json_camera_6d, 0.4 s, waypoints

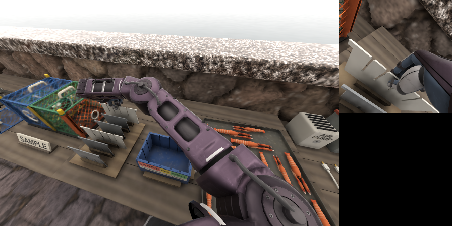R -285 -29 608, 0 72 70, 26 -67 69, 0, tips 13 34 103, 20 43 105, 5 43 105, -8 35 48, -18 35 43. Base. Head -31 44. Camera 529, 0 -72 -70
{"arm": {"position": [-0.285, -0.029, 0.608], "rotation": [-0.964, -0.185, 0.189, 0.264, -0.673, 0.691], "gripper": 0.000, "thumb": [0.013, 0.034, 0.103], "index": [0.020, 0.043, 0.105], "middle": [0.005, 0.043, 0.105], "ring": [-0.008, 0.035, 0.048], "little": [-0.018, 0.035, 0.043]}, "base": [0.000, 0.000, 0.000], "head": [-0.534, 0.766]}

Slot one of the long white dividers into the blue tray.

{"arm": {"position": [-0.277, -0.091, 0.538], "rotation": [-0.985, -0.122, 0.119, 0.170, -0.683, 0.710], "gripper": 0.000, "thumb": [0.019, 0.071, 0.077], "index": [0.014, 0.022, 0.093], "middle": [0.003, 0.025, 0.092], "ring": [-0.009, 0.036, 0.047], "little": [-0.018, 0.035, 0.042]}, "base": [0.000, 0.000, 0.000], "head": [-0.534, 0.766]}
